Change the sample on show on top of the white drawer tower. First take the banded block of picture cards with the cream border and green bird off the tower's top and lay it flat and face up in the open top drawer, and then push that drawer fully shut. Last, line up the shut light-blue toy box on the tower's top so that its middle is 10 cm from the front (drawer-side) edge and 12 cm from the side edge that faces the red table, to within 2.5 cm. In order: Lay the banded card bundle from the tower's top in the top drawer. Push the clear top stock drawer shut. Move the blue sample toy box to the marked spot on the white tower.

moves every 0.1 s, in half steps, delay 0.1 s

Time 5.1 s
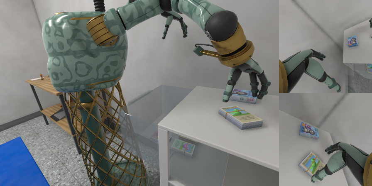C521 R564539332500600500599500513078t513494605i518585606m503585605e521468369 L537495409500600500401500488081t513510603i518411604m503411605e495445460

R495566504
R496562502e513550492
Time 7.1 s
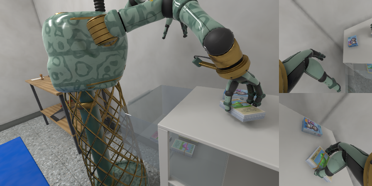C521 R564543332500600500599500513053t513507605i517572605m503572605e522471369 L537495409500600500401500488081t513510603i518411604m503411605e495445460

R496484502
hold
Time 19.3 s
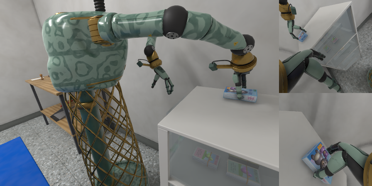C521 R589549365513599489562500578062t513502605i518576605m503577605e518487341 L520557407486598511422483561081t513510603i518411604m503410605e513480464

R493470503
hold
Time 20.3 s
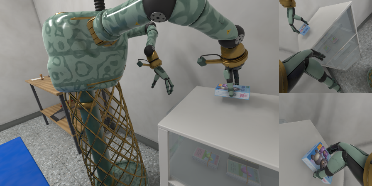C521 R571544355515598489562500579062t513502605i518576605m503577605e504480324 L520557407486598511422483561081t513510603i518411604m503410605e513480464

R409500456
R409500456
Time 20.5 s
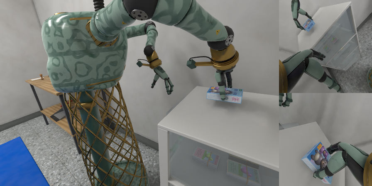C521 R562544350515598489562500579062t513502605i518576605m503577605e495480317 L520557407486598511422483561081t513510603i518411604m503410605e513480464

R411504457501500503500
R419520462
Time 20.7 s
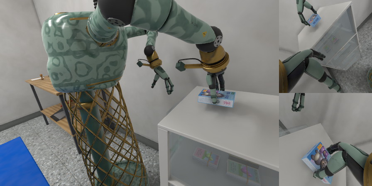C521 R552545346514598489562500579062t513502605i518576605m503577605e485485312 L520557407486598511422483561081t513510603i518411604m503410605e513480464

R434538470
R459536482
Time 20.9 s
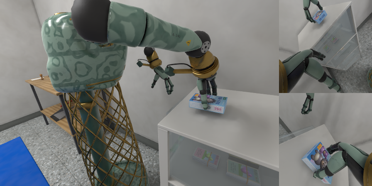C521 R545549342514598490562499579062t513502605i518576605m503577605e477491310 L520557407486598511422483561081t513510603i518411604m503410605e513480464

R483524496
R494512501
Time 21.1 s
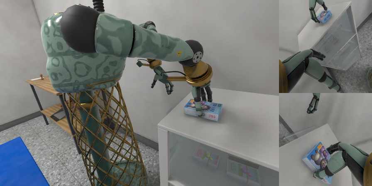C521 R543552341514598489562500579062t513502605i518576605m503577605e476492310 L520557407486598511422483561081t513510603i518411604m503410605e513480464

hold
hold
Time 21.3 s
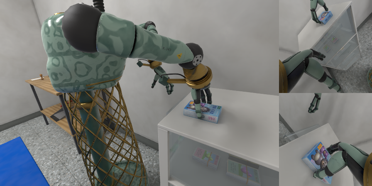C521 R544552341513599489562500579062t513502605i518576605m503577605e476492310 L520557407486598511422483561081t513510603i518411604m503410605e513480464

hold
Rt501514500i499491500m500495500
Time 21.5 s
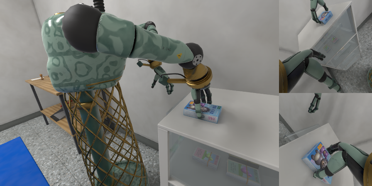C521 R543552341513599489562500579062t513502605i518576605m503577605e476492310 L520557407486598511422483561081t513510603i518411604m503410605e513480464

Rt500505500i500497500m500498500
Rt500499500i500501500m500501500
Rt500498500i500502500m500502500
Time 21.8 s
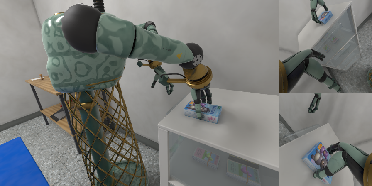C521 R543552341513599489562500579065t513500605i518578605m503578605e476492310 L520557407486598511422483561081t513510603i518411604m503410605e513480464

Rt500497500i500503500m500503500
Rt500497500i500504500m500504500
Rt500492499i500505500m500509500
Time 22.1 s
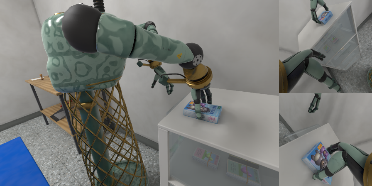C521 R543552341513599489562500579070t513498605i518580605m503581605e476492310 L520557407486598511422483561081t513510603i518411604m503410605e513480464

Rt500494499i500505500
Ri500505499
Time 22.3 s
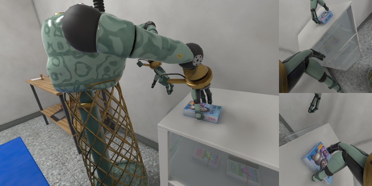C521 R543552341513599489562500579080t513493604i518584605m503587605e476492310 L520557407486598511422483561081t513510603i518411604m503410605e513480464

hold
Rt500499500i500502500m501500500
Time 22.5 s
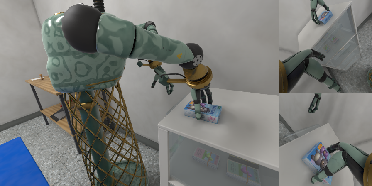C521 R543552341513599489562500579081t513492604i518587605m503588605e476492310 L520557407486598511422483561081t513510603i518411604m503410605e513480464

hold
hold
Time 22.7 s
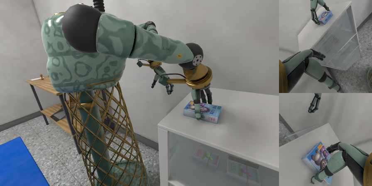C521 R543552341513599489562500579081t512491604i518588605m504588605e476492310 L520557407486598511422483561081t513510603i518411604m503410605e513480464

hold
R498494503
R497474505
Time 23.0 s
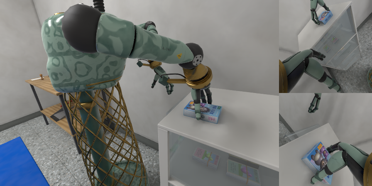C521 R543552341513599489562500579081t512491604i518588605m504588605e476492310 L520557407486598511422483561081t513510603i518411604m503410605e513480464

R495450504
R496424502
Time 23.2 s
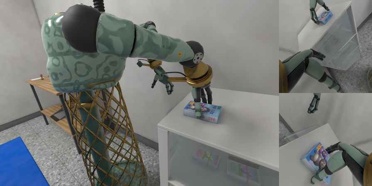C521 R544548341513599489562500579081t512491604i518587605m504588605e474493310 L520557407486598511422483561081t513510603i518411604m503410605e513480464

R496406502
R496398502
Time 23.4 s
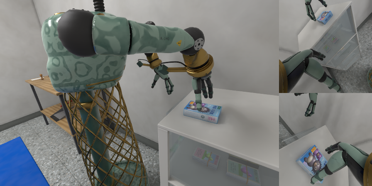C521 R544539341514598489562500579081t512491604i518587605m504588605e473493310 L520557407486598511422483561081t513510603i518411604m503410605e513480464

R498404503
R498440503
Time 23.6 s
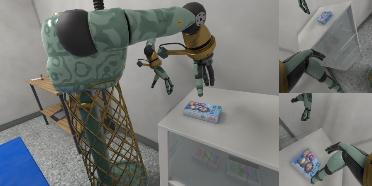C521 R543528341514598489562500579081t512491604i518587605m504588605e474492310 L520557407486598511422483561081t513510603i518411604m503410605e513480464

hold
hold
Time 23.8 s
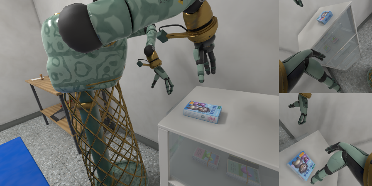C521 R543523341513599489562500579081t512491604i518587605m504588605e475491310 L520557407486598511422483561081t513510603i518411604m503410605e513480464

hold
R496498502
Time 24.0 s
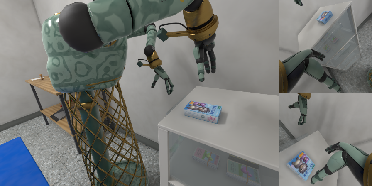C521 R543523341513599489562500579081t512491604i518587605m504588605e475491310 L520557407486598511422483561081t513510603i518411604m503410605e513480464

hold
hold
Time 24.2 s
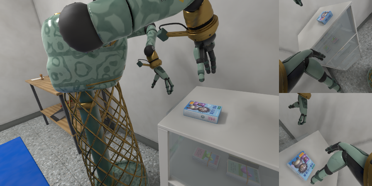C521 R543523341513599489562500579081t512491604i518587605m504588605e475491310 L520557407486598511422483561081t513510603i518411604m503410605e513480464

hold
hold
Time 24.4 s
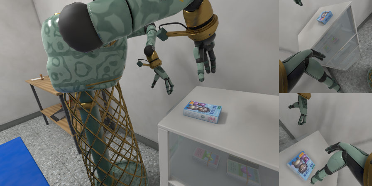C521 R543523341513599489562500579081t512491604i518587605m504588605e475491310 L520557407486598511422483561081t513510603i518411604m503410605e513480464

hold
hold
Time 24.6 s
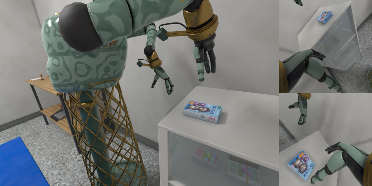C521 R543523341513599489562500579081t512491604i518587605m504588605e475491310 L520557407486598511422483561081t513510603i518411604m503410605e513480464

done
